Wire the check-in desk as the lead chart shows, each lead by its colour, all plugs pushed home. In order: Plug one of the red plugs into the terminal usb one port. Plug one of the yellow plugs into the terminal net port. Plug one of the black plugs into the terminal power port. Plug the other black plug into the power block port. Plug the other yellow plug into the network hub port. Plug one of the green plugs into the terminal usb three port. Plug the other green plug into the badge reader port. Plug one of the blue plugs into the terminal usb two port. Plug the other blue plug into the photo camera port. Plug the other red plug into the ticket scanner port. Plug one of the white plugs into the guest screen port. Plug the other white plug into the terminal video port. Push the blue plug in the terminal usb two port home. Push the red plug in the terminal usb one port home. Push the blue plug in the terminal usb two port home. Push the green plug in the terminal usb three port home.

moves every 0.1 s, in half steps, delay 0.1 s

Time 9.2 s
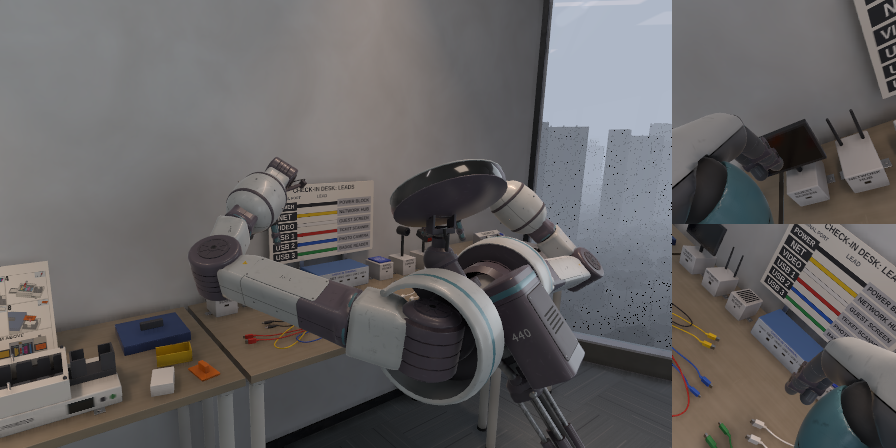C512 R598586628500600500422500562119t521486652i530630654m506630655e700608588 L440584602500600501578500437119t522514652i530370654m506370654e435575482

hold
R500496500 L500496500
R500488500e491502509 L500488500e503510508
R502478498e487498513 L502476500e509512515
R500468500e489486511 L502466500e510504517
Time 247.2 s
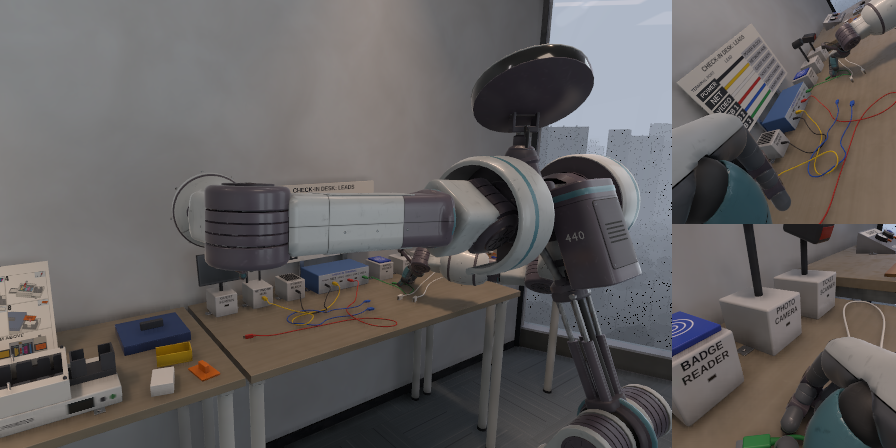C512 R576662712452581534558500582000t525543633i527573635m509554592e683617607 L440590532500598519469518407009t522463654i523421655m509445593e470534394

R492500501t499496501
R492502503i500500501
R492502503i500499500
Rt500498501
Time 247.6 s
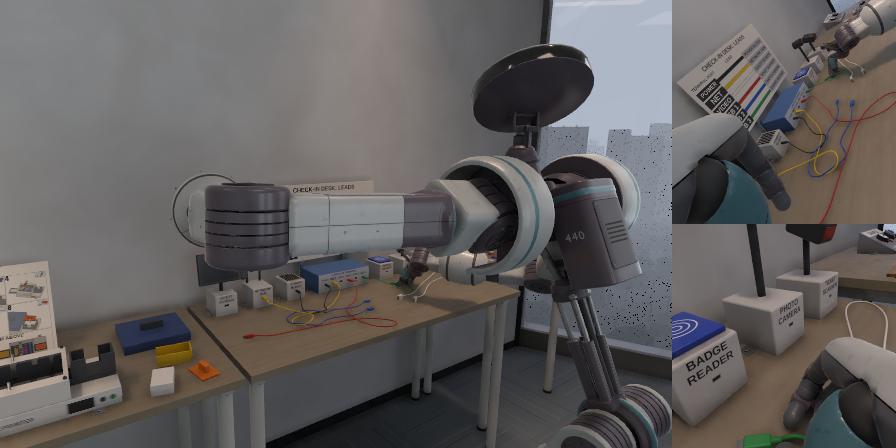C512 R575662712452581534558500582007t524539633i526577636m509554592e681617608 L440590532500598519469518407009t522463654i523421655m509445593e470534394

hold
Rt500499501
hold
Rt500497501i500502500
R498498502500496498500
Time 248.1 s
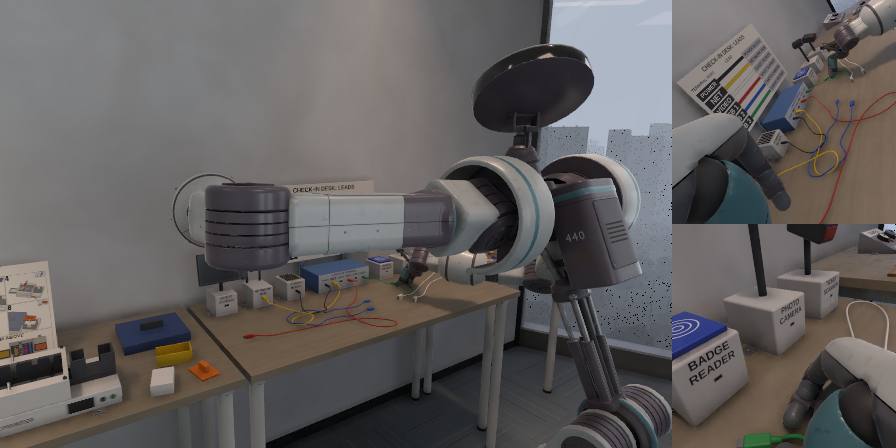C512 R574662712452581534558500582007t524539633i526577635m509554592e681618608 L440590532500598519469518407009t522463654i523421655m509445593e470534394

R498494502498490496500t500496501i500502500
R498488502497482494500
R498482504497474490500t500501499
R498484504497474490500t500502499
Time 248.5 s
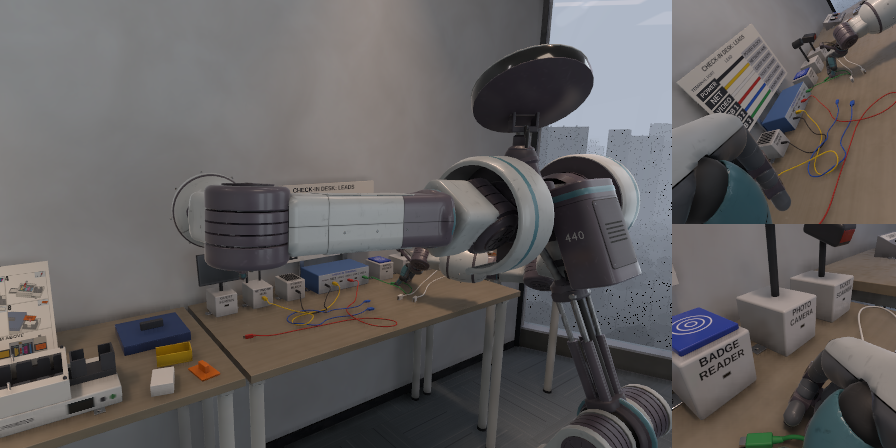C512 R574660713452583528549499587012t524535634i526579635m509554592e682616609 L440590532500598519469518407009t522463654i523421655m509445593e470534394

R494490503497478492500
R494496503496484496500e505480513
R494498501498490498500
hold
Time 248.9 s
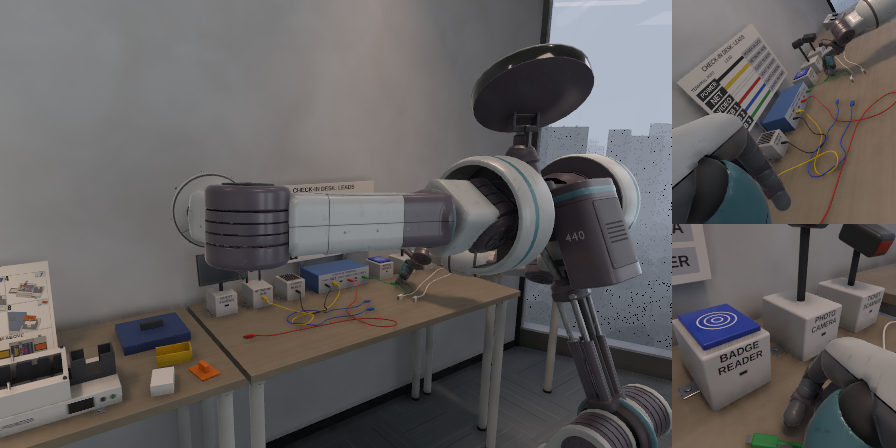C512 R573659713454586519536498593010t524537633i526579635m509554592e684611612 L440590532500598519469518407009t522463654i523421655m509445593e470534394

hold
hold
R500500502
R500502504
R502504504
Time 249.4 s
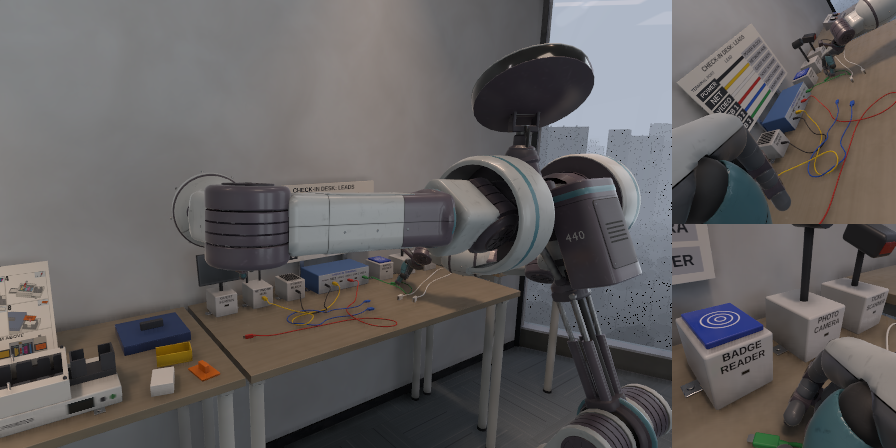C512 R572659713454587519535498594010t524537633i526579635m509554592e684610612 L440590532500598519469518407009t522463654i523421655m509445593e470534394

R502506502
R502508500
R500508500
R500508500
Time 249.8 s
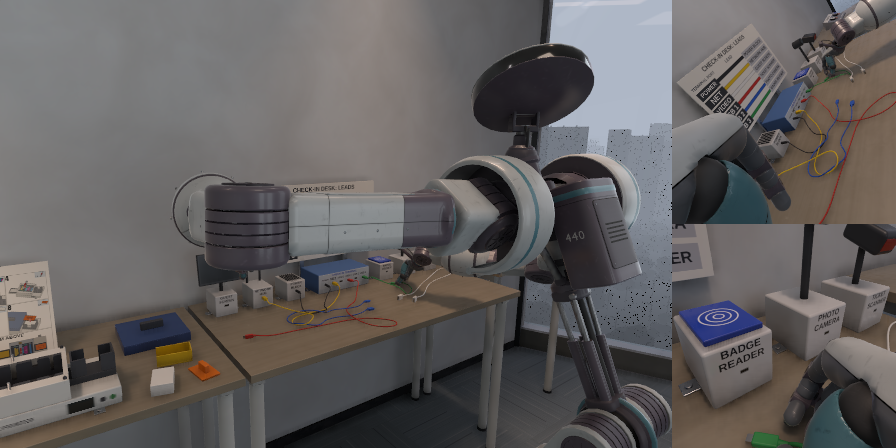C512 R573660713454587519535498594010t524537633i526579635m509554592e684610612 L440590532500598519469518407009t522463654i523421655m509445593e470534394

R500506500
R500506500
R500506500
R500508500
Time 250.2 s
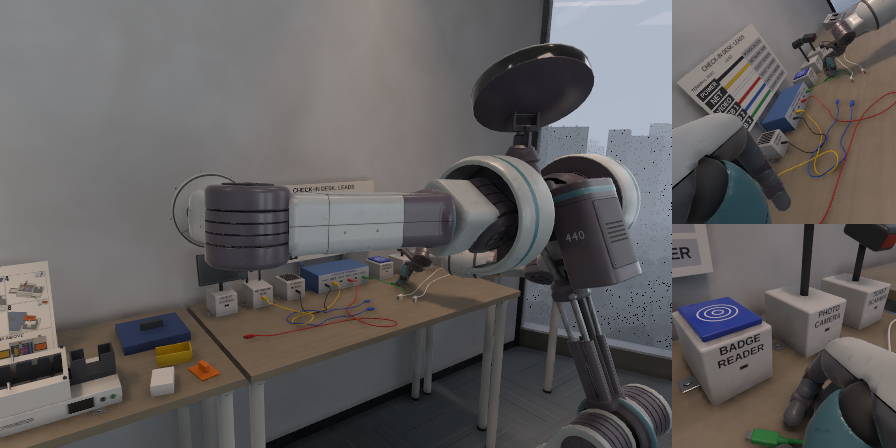C512 R573662713454587519535498594010t524537633i526579635m509554592e684611612 L440590532500598519469518407009t522463654i523421655m509445593e470534394

R500508500
R500500500
hold
hold
hold
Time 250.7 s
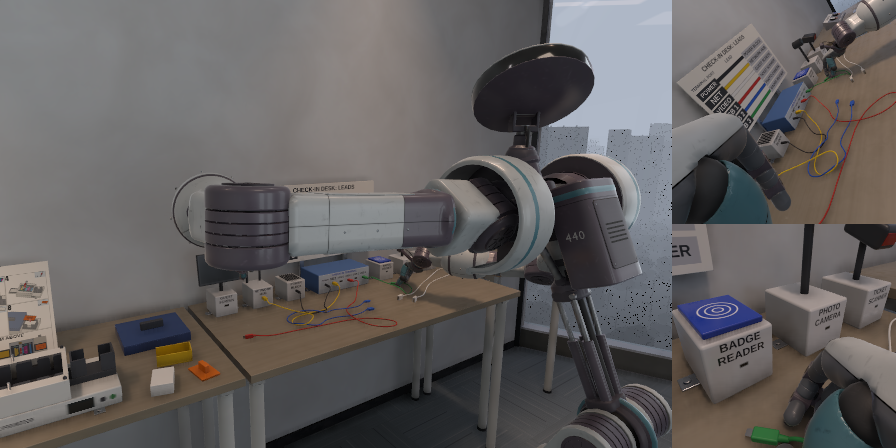C512 R573662713454587519535498594009t524537633i526579635m509554592e683611612 L440590532500598519469518407009t522463654i523421655m509445593e470534394

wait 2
Rt500499500
R500502500t500503500i500496500
Rt500504500i500495500
hold
R500504500t500503500i501495500
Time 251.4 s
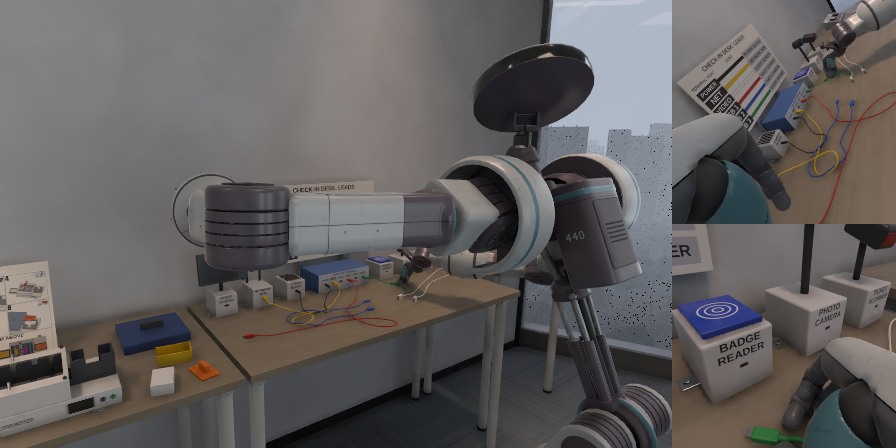C512 R573662713454586519535498594004t525540633i527575635m509554592e683611612 L440590532500598519469518407009t522463654i523421655m509445593e470534394

Rt500502500i501495500
Rt499502500i500495500
Rt499503500i500495500
Rt499504500i500495500
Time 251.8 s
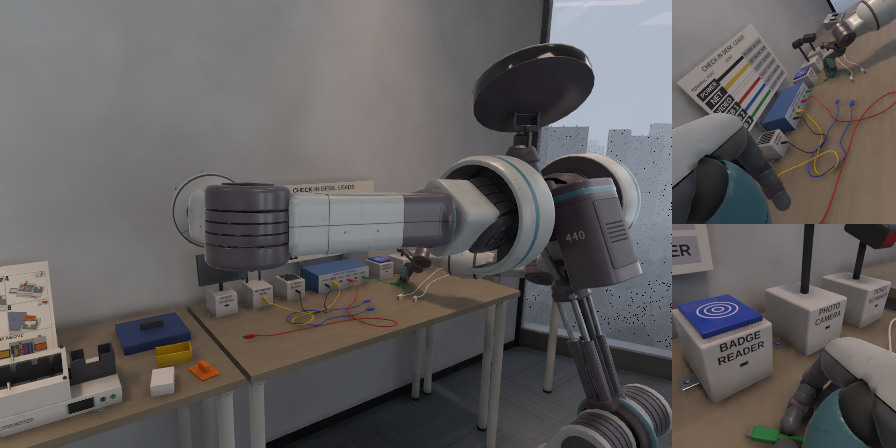C512 R572662713453586519535498594000t525542633i527569635m509554592e683612612 L440590532500598519469518407009t522463654i523421655m509445593e470534394

Ri501495500
Rt500501500i501498499
Rt500505497i501495496m500500497
Rt501509496i502491494m500499496
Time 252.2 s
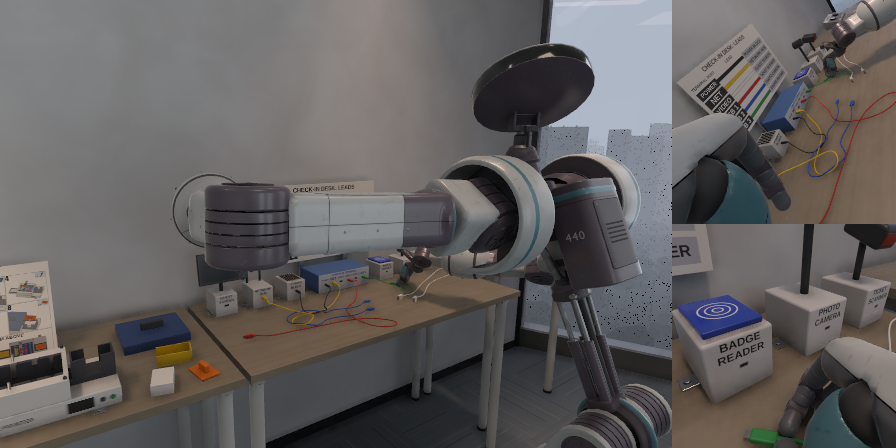C512 R573662713453586519535498594000t525543633i528568636m509554592e683611612 L440590532500598519469518407009t522463654i523421655m509445593e470534394

R500502500t501510495i502490494
R502496500t501511496i502489494m500500496
R502490500m500500496
R502482500500506500500t501508497i501492495m500500496
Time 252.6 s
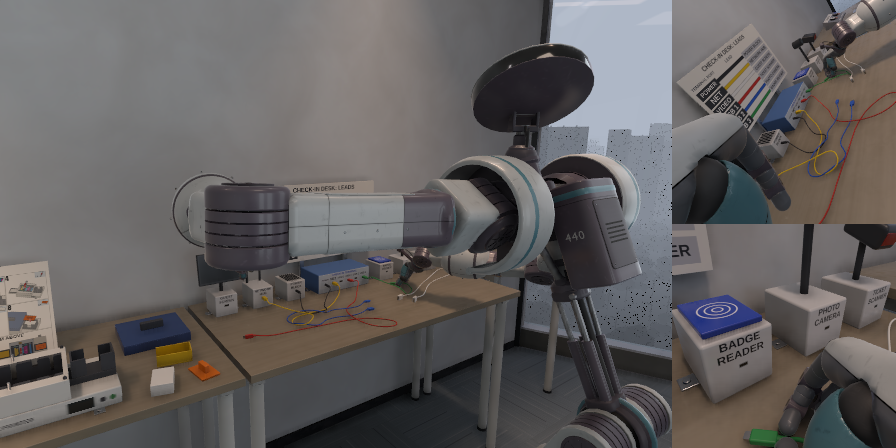C512 R573662713454587519535498594000t524543633i528568636m509554587e684611612 L440590532500598519469518407009t522463654i523421655m509445593e470534394

R502478498500512500500t501505498i501494497m500500496
R500482498502518500500m500500496
R500486498502524500500m500500496
R498488498502532502500t501506497i502493496m500501497
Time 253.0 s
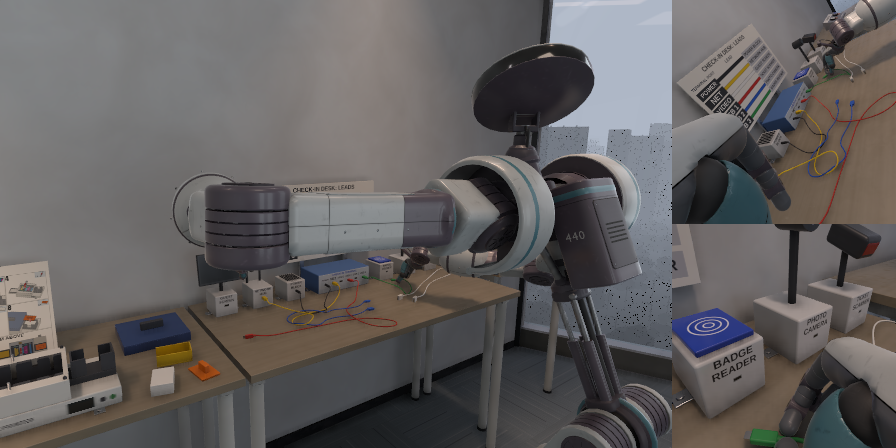C512 R573657713456586525547498588000t524543633i527568637m509554581e681613611 L440590532500598519469518407009t522463654i523421655m509445593e470534394

R496488498504538502500t501507497i502492495m500501498e456514498
R496488498504542502500t501508496i502491494m500502498e448514499
R496486500504544502500t501508497i501492496e440514500
R496490502504544502500t501509496i501491495e436512500
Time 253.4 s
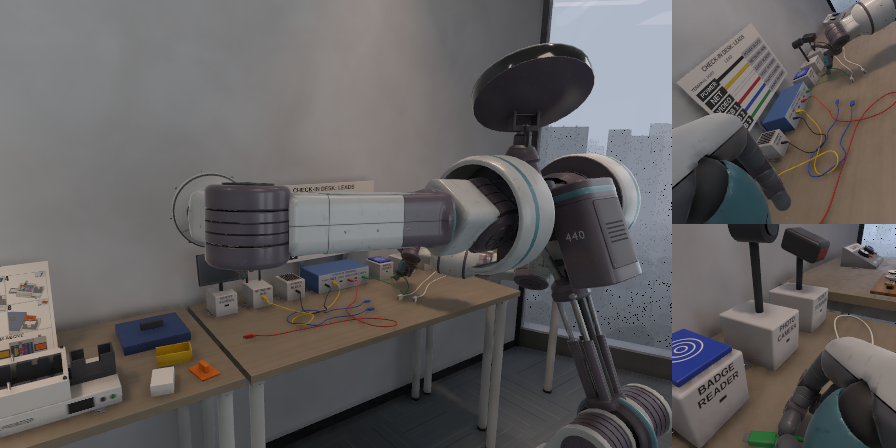C512 R573655713462584538568498574000t525545632i528565635m509556579e674615611 L440590532500598519469518407009t522463654i523421655m509445593e470534394

R493490505504540502500t501510496i502490495
R493492507504532502500
R495496508502526500500
R495498510502516500500i499491494
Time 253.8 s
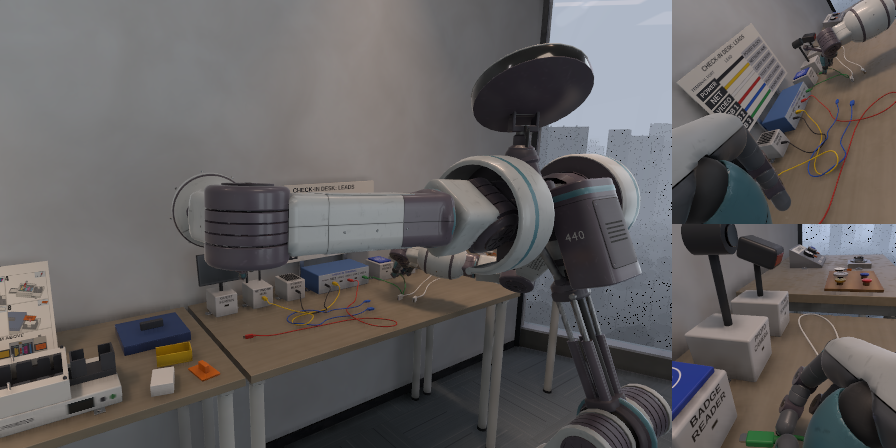C512 R573653715471582549585499553000t525546633i531565636m509556578e662617610 L440590532500598519469518407009t522463654i523421655m509445593e470534394

R495498510502508500500t501509496i499490493
Ri499490494
Rt501505498i501493496
R500500500t501504498i500494496
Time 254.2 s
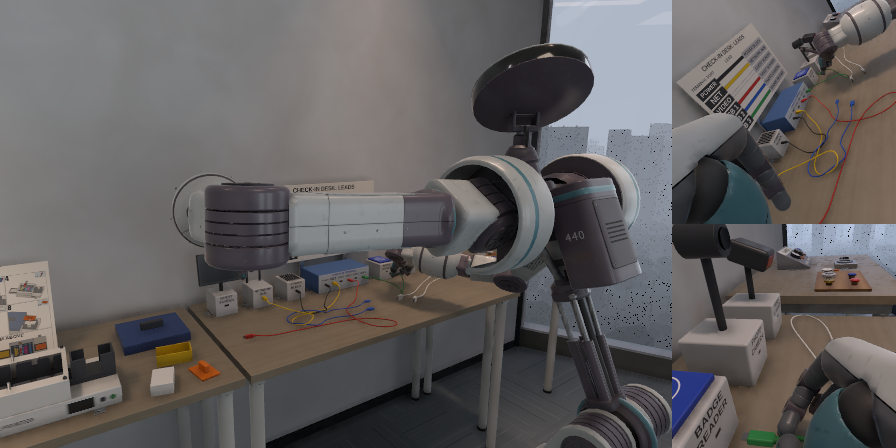C512 R572653717473582551588499548000t523547633i527566637m509556578e657617611 L440590532500598519469518407009t522463654i523421655m509445593e470534394

hold
R500500500500500498500
R498498500505502490500
R494496501512502485500
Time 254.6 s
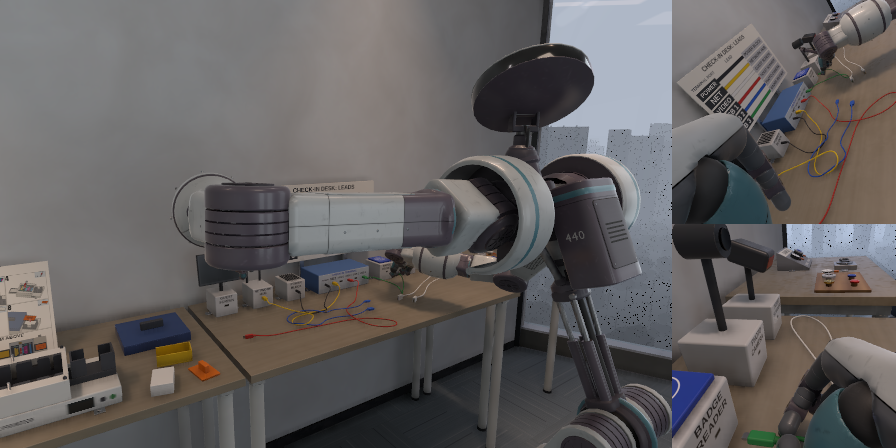C512 R572652717475582551588497548000t523546633i528566637m509556578e656617611 L440590532500598519469518407009t522463654i523421655m509445593e470534394

R490496501514502481500t501505498i501493496
R490494501516502480500i501494496
R490494501516502480500
R490496501514504479500
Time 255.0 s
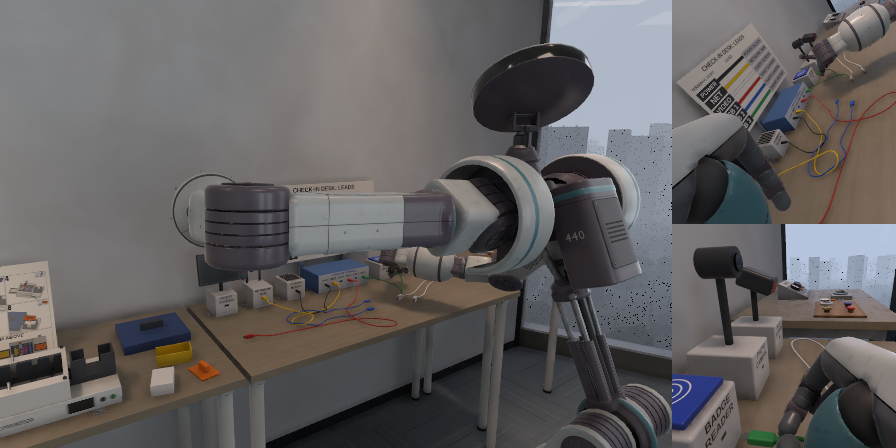C512 R571651717488578562586477545000t523546633i528566637m509556578e651616611 L440590532500598519469518407009t522463654i523421655m509445593e470534394

R490494503514504481500e471488505
R488494503514502483500
R494496501509502489500
R496498500
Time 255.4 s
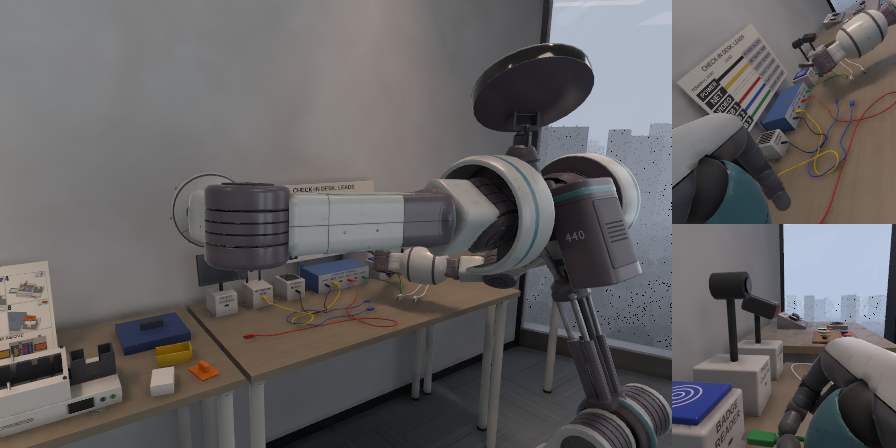C512 R569650718498573568584464541000t523546633i528566637m509556578e646614612 L440590532500598519469518407009t522463654i523421655m509445593e470534394

hold
hold
hold
R498500502
R496502504
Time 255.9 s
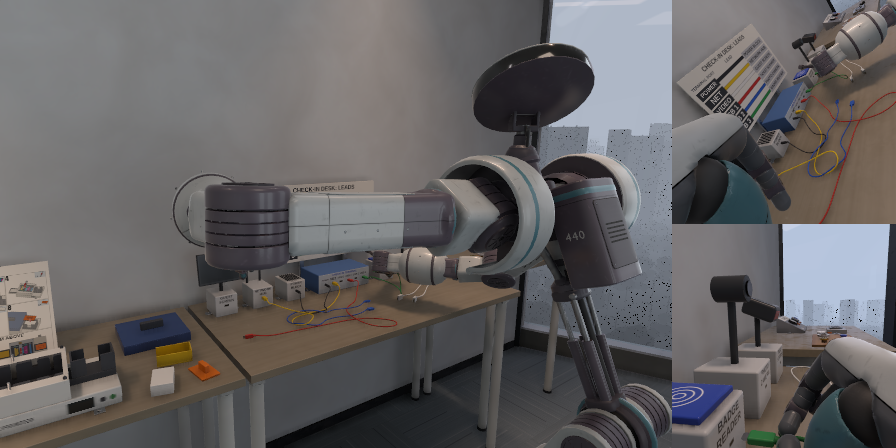C512 R569650718499573569584463540000t523546633i528566637m509556578e645614612 L440590532500598519469518407009t522463654i523421655m509445593e470534394

R495504506
R495504506
R493504505
R493504505
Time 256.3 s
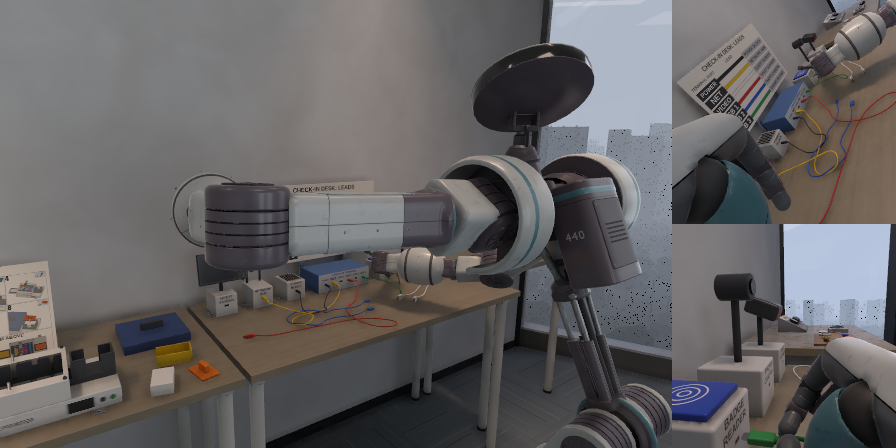C512 R568650719499573569584463540000t523546633i528566637m509556578e642614612 L440590532500598519469518407009t522463654i523421655m509445593e470534394

R496504504
R498504504
R500504504
R502502504
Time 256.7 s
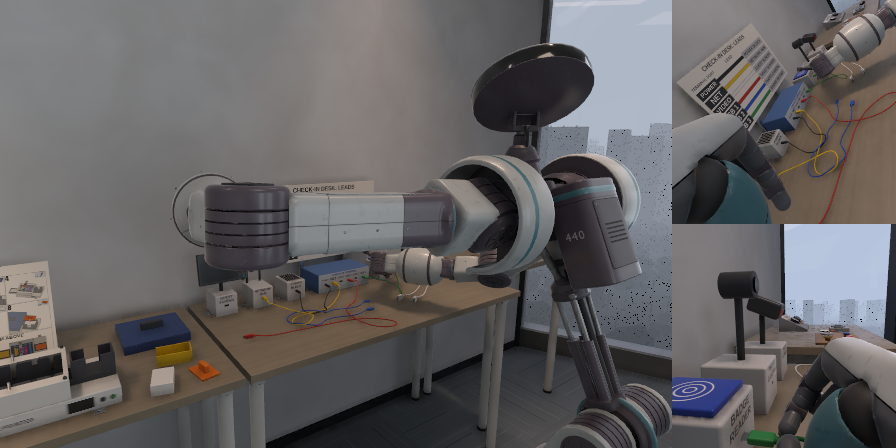C512 R567651720499573569584463540000t523546633i528566637m509556578e641614611 L440590532500598519469518407009t522463654i523421655m509445593e470534394

R502502502
R502502502
R502504502
R502504502
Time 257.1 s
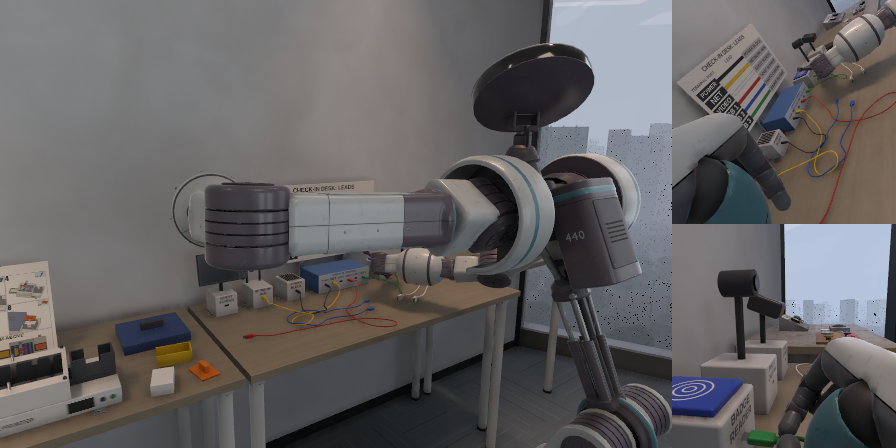C512 R568652721499573569584463540000t523546633i528566637m509556578e641614611 L440590532500598519469518407009t522463654i523421655m509445593e470534394

R502504502
R504502504
R504502504
hold
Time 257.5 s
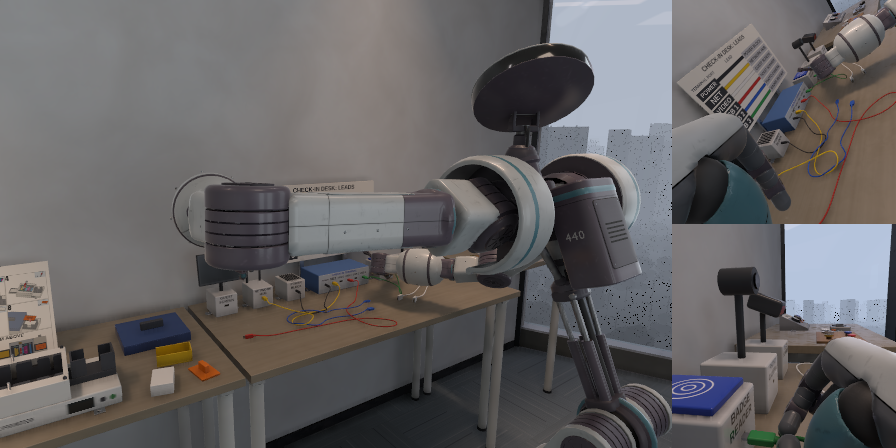C512 R568652722499573569584463540000t523546633i528566637m509556578e641614611 L440590532500598519469518407009t522463654i523421655m509445593e470534394

R502502502
R502504504
R502504504
R500498500
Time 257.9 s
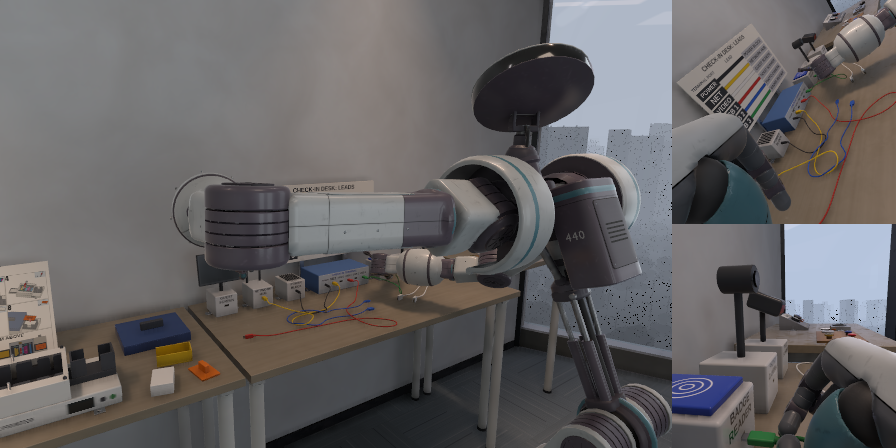C512 R569653722499573569584463540000t523547632i527566637m509556578e641614611 L440590532500598519469518407009t522463654i523421655m509445593e470534394

R498498498
hold
hold
hold
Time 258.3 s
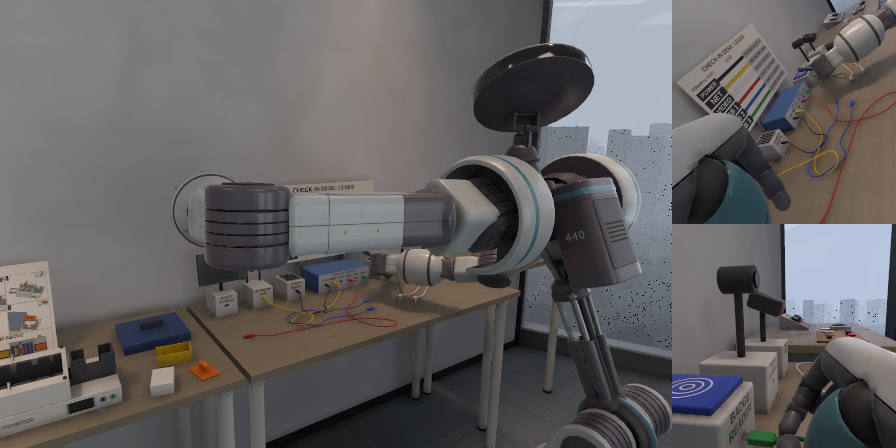C512 R568653722499573569584463540000t523546633i527566637m509556578e641614611 L440590532500598519469518407009t522463654i523421655m509445593e470534394

hold
R500500502
R498500504
hold
R496500504t502506498i502492495
R495500506t502507497
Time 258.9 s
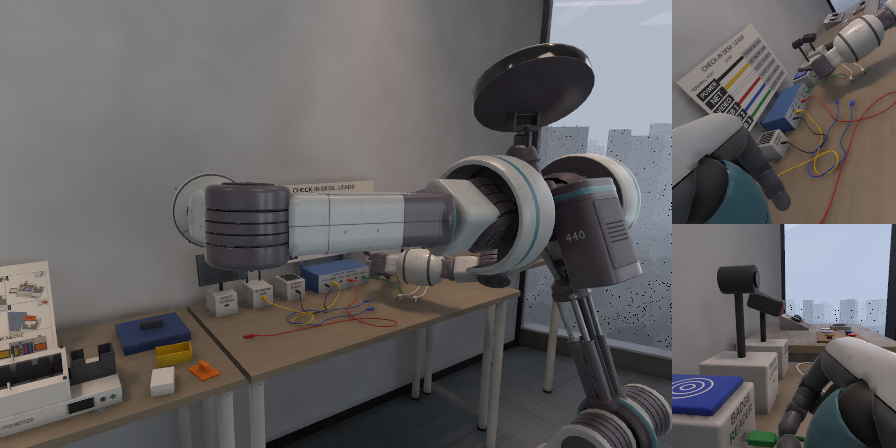C512 R568653722499573569584463540000t523547632i527566637m509556578e641614611 L440590532500598519469518407009t522463654i523421655m509445593e470534394

Rt502508497i502490494
Rt502509496i502489493
R495500506t502510496
hold
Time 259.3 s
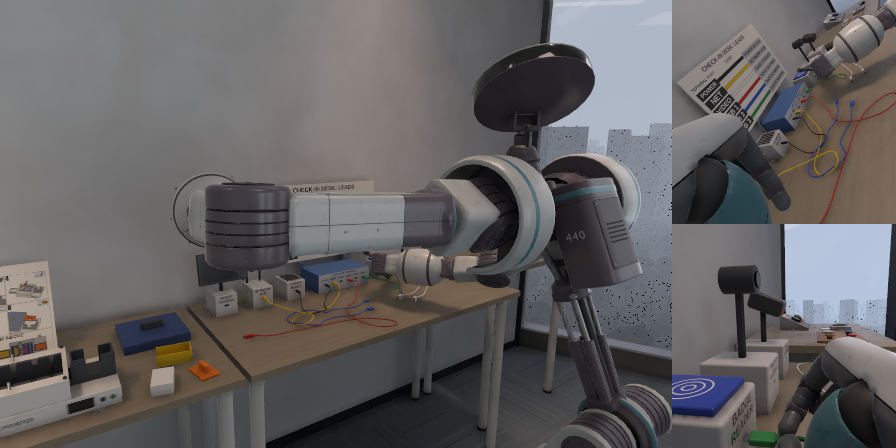C512 R568653723499573569584463540000t523547632i528566637m509556578e640613611 L440590532500598519469518407009t522463654i523421655m509445593e470534394

R493500505500498500500
Ri500488492
hold
hold
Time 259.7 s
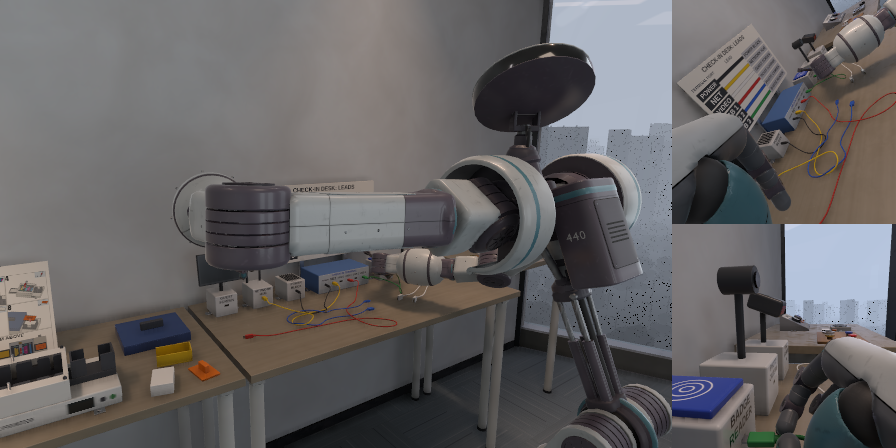C512 R569653723499573569584463540000t524547633i530566637m509556578e641613612 L441590532500598519469518407009t522463654i523421655m509445593e470534394

R492502503
R492502499
hold
R498504502
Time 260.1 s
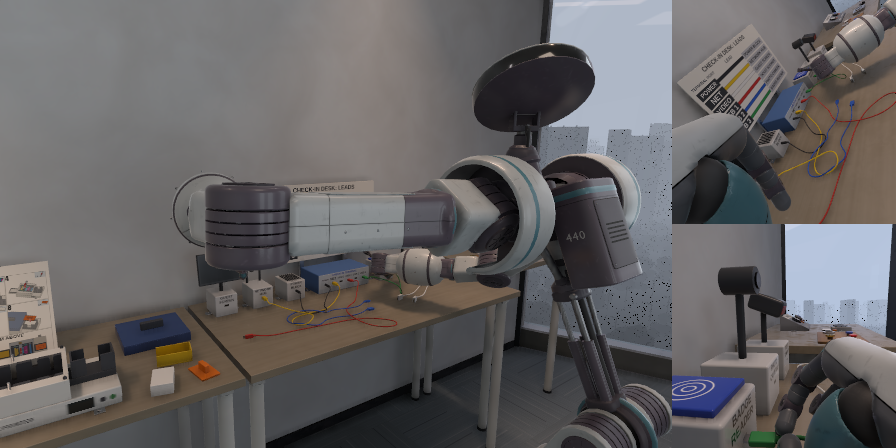C512 R568653723499573569584463540000t523547633i531566637m509556578e641613611 L440590532500598519469518407009t522463654i523421655m509445593e470534394

R500506504
R502506504
hold
R498502502
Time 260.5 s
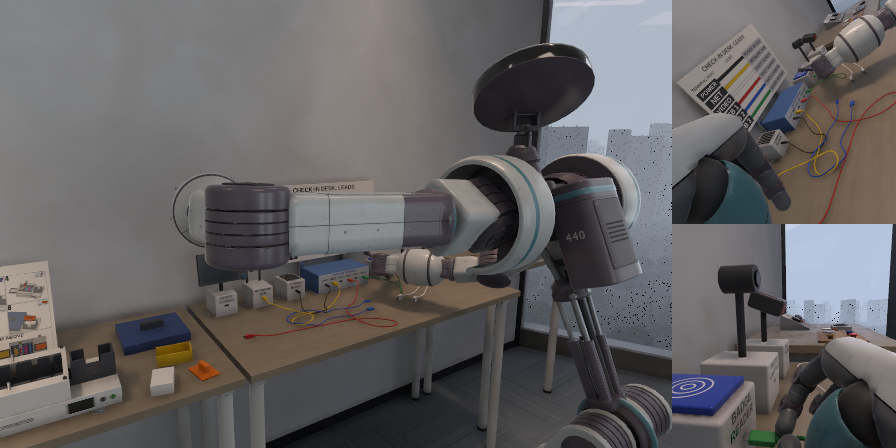C512 R568653723499573569584463541000t523547633i531566637m509556578e641614611 L440590532500598519469518407009t522463654i523421655m509445593e470534394

R496500500
hold
R496500500
hold
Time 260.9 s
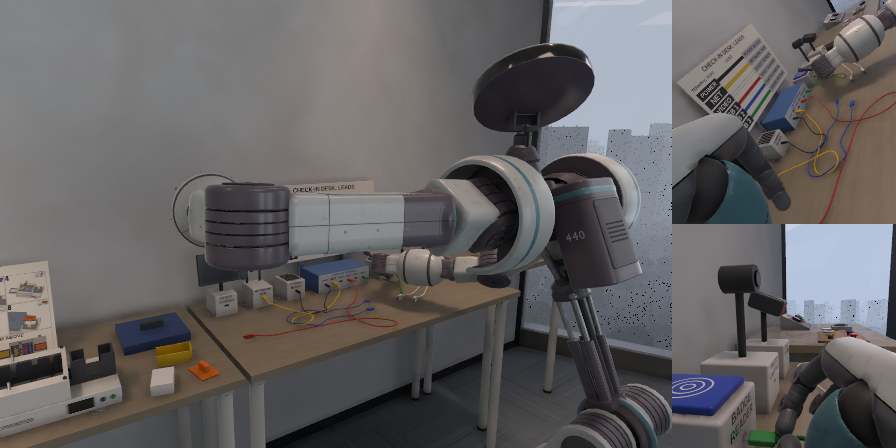C512 R568653723499573569584463541000t523547633i531566637m509556578e641614611 L440590532500598519469518407009t522463654i523421655m509445593e470534394

hold
hold
R496500502
R496500504
R495500506
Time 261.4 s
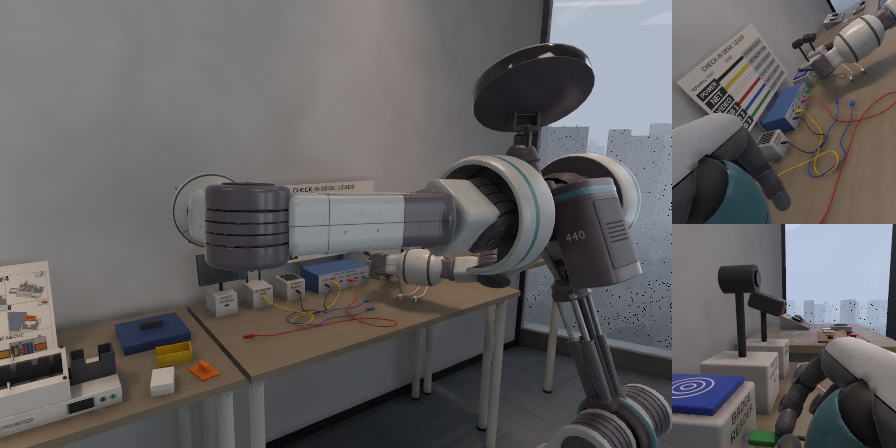C512 R568653723499573569584463541000t523547633i531566637m509556578e641614611 L440590532500598519469518407009t522463654i523421655m509445593e470534394

hold
R493502505
hold
hold
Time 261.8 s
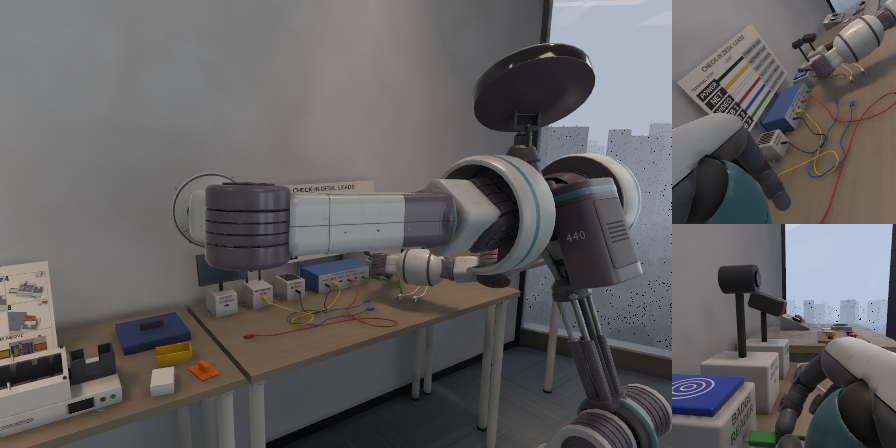C512 R568653723499573569584463541000t522547633i531566636m509556578e640614611 L441590532500598519469518407009t522463654i523421655m509445593e470534394

hold
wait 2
R493502505495500506500
R495502506486500519500
R495500506481500526500
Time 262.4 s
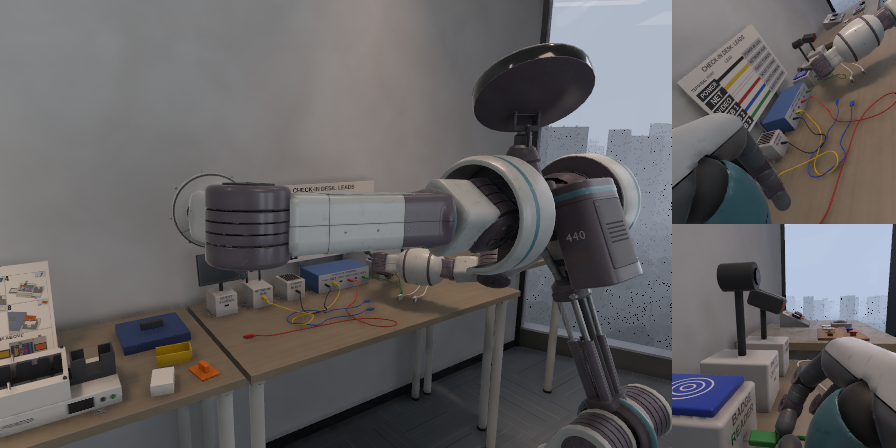C512 R568653723496574567585467541000t522547633i531566636m509556578e641614611 L440590532500598519469518407009t522463654i523421655m509445593e470534394

R497500506483500526500
R497502506486498521500
R495502506491498513500
R495500506495500506500
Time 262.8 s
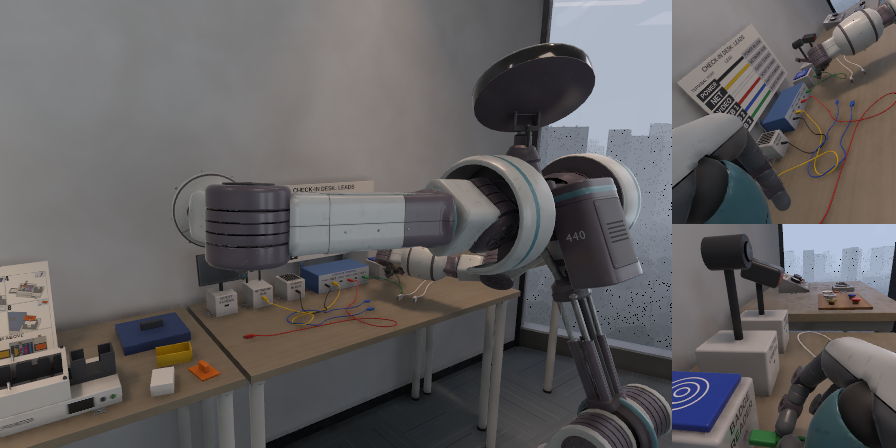C512 R568653723482580558589488544000t522547633i531566636m509556578e645615611 L440590532500598520469518407009t522463654i523421655m509445593e470534394

R494500503500500498500
R494500503505500490500
R494502503510500483500
R494502503515498475500
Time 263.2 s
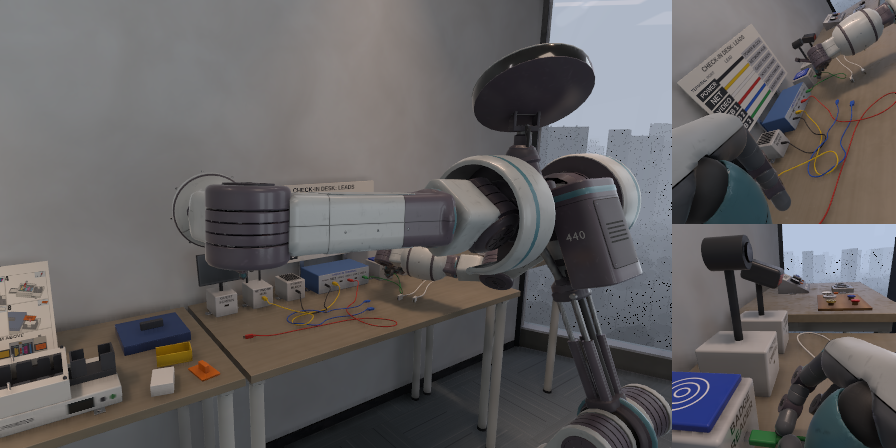C512 R568653723486579560588483543000t522547633i531566636m509556578e644615611 L440590532500598519469518407009t522463654i523421655m509445593e470534394

R494500503519498472500
R492500503521500470500
R492500503521500468500
R492502503519500470500
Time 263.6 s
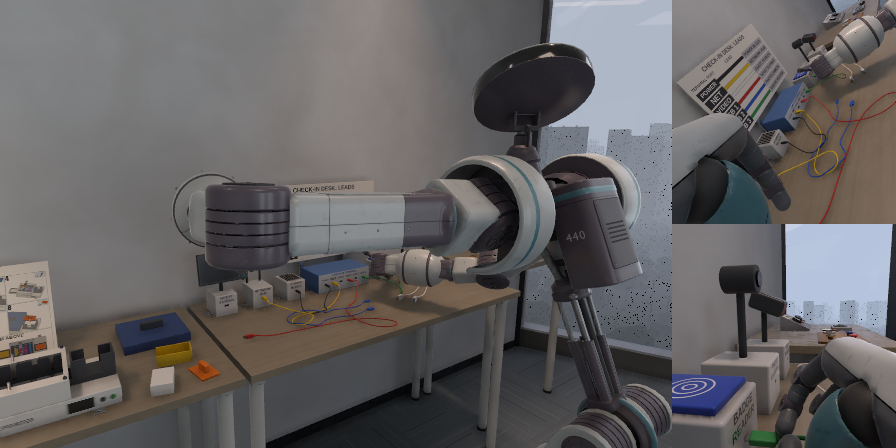C512 R568653723501571570582459540000t522547633i531566636m509556578e640614611 L440590532500598519469518407009t522463654i523421655m509445593e470534394

R494502503519498474500
R494500503514498479500
R496500504510500485500
hold
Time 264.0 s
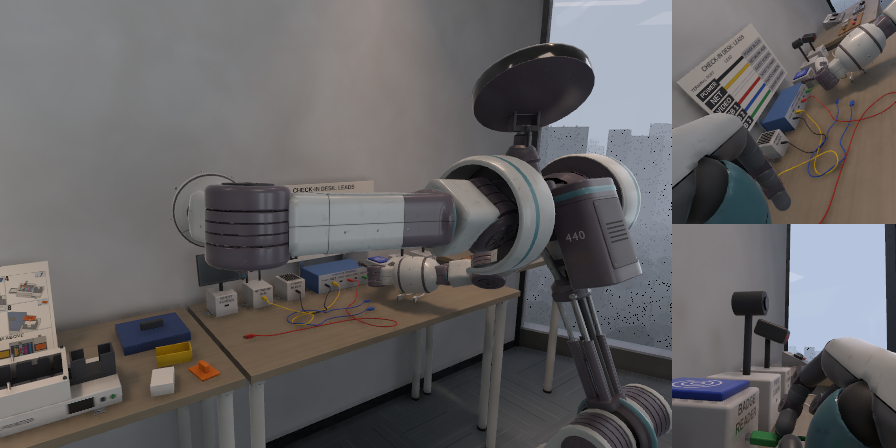C512 R568653723513561578573440534000t522549632i531563635m509556578e634614610 L440590532500598519469518407009t522463654i523421655m509445593e470534394

R496500504500500502500
R500500502493500509500t503508497i499494496
R502500502488500517500
R502498504485500525500
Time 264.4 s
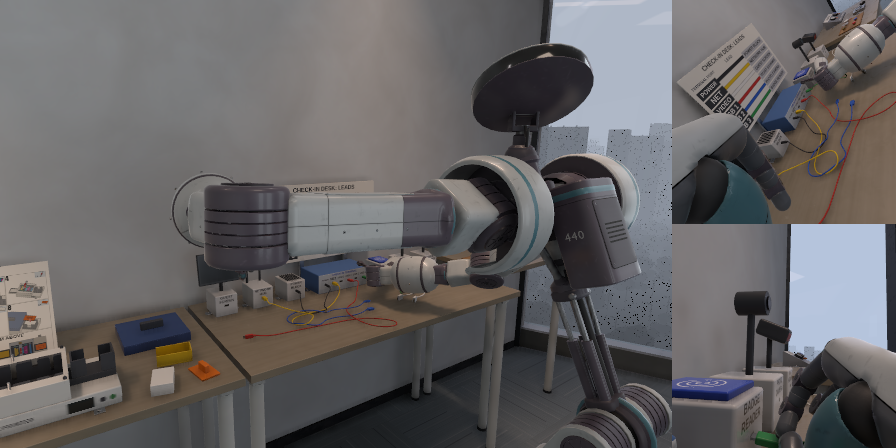C512 R567653724511563577575444535000t522550632i530562634m509556578e633614610 L440590532500598519469518407009t522463654i523421655m509445593e470534394

R500500504481500528500t503508496i501492495
R500500504484500522500
R500500502t503506497i501494496m500500499
R500500500498500504500t502501500i500499499m500501497
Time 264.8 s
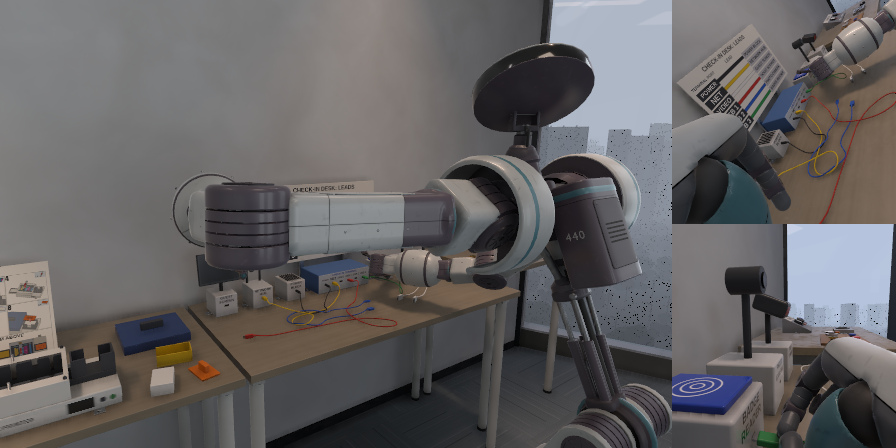C512 R567653725499572569583462541000t522550632i529563635m509556578e637614610 L440590532500598519469518407009t522463654i523421655m509445593e470534394

Rt502498500i500502500m500500499
Rm500499503
R500500500500500502500i500501500m500498506
R500498498499498506500t501500500m500499506
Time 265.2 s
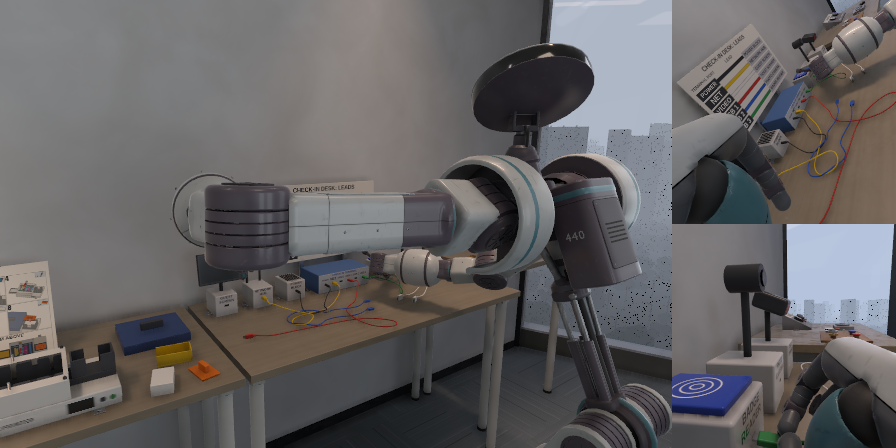C512 R567653724498573569584464541000t524548632i529565635m509555580e638615610 L440590532500598519469518407009t522463654i523421655m509445593e470534394

R504498498497496512500t501502500i500498499m500499505
R506498497494494520500t501506498i501494497m500500502
R508496497493494525500t501509496i501491495m500500499
R507498495494494523500t501504498i500496498m500500496
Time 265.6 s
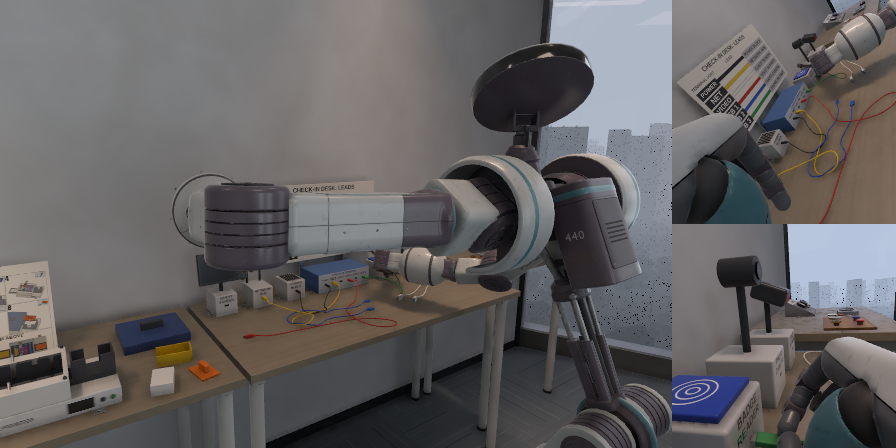C512 R567653724488574566586474544000t524549632i529564634m509555584e642616610 L440590532500598519469518407009t522463654i523421655m509445593e470534394

R504500496496496518500t500499500i499501500
R500500498497496512500t500498501m500501497
R500502498497498506500i500501500m500500501
Rm500500503
